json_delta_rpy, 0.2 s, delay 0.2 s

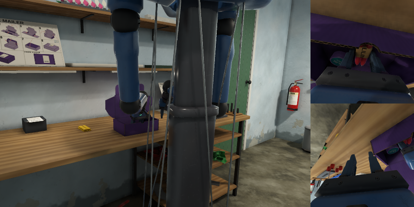R 451 -88 108, 46 -8 -88, 18 98 0, 38. L 524 88 21, 29 10 -95, -33 95 0, 47. Base. Camera -825 337 424, 95 -26 -17, -26 -96 2

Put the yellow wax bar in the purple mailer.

{"left": {"position": {"x": 0.9, "y": 11.5, "z": 43.3}, "rotation": {"roll": 0.1, "pitch": -0.5, "yaw": 0.0}}}
